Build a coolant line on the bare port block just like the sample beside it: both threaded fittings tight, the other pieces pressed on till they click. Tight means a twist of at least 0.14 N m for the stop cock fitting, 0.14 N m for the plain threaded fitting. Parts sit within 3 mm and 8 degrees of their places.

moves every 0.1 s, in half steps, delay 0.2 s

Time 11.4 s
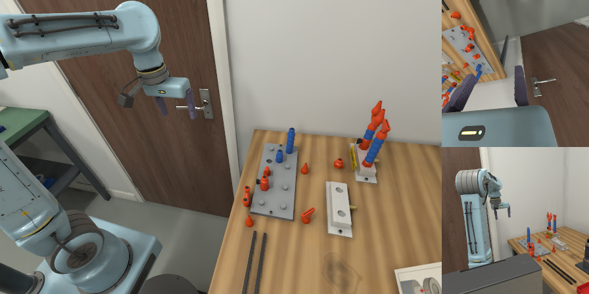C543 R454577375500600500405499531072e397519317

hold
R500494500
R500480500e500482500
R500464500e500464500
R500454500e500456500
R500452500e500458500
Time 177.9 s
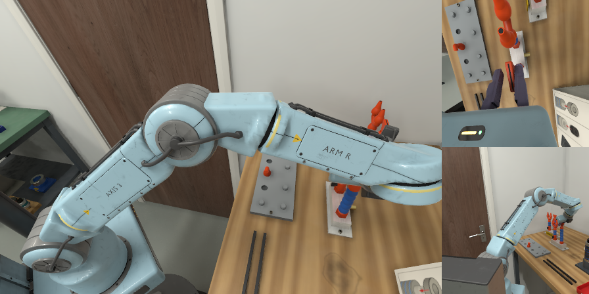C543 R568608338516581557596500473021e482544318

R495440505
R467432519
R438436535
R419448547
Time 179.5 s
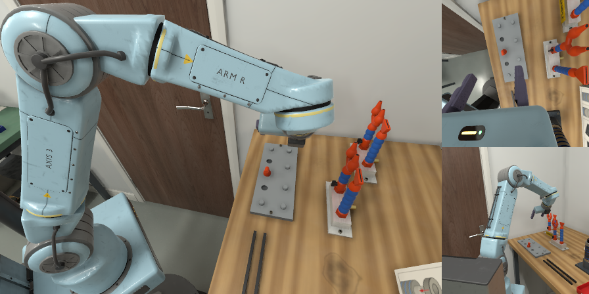C543 R533587357517580557596500473072e449517326

hold
hold
hold
hold
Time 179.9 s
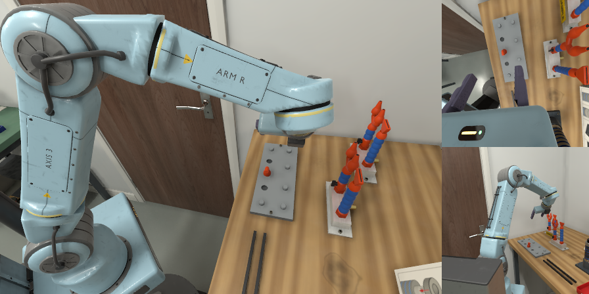C543 R533587357517581557596500473072e449517326

hold
hold
hold
hold
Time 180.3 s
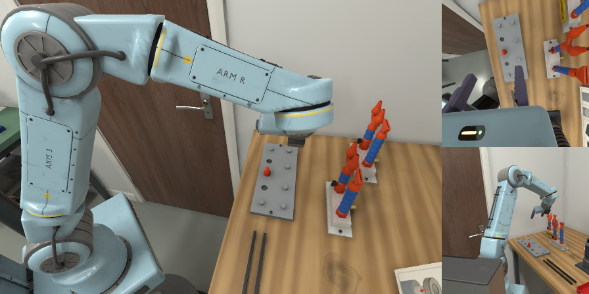C543 R533587357517581557596500473072e449517326

done
